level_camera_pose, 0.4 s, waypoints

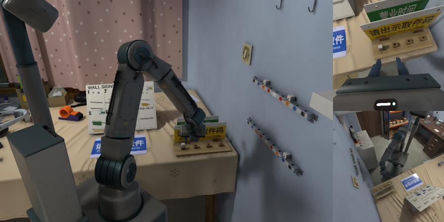R 103 632 993, 0 83 56, 100 2 -2, 42. Base. Camera 763, -1 43 90, 100 3 0
R526658498500583556600502498042 B500500500

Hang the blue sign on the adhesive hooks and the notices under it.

R519672513492583556599501512042
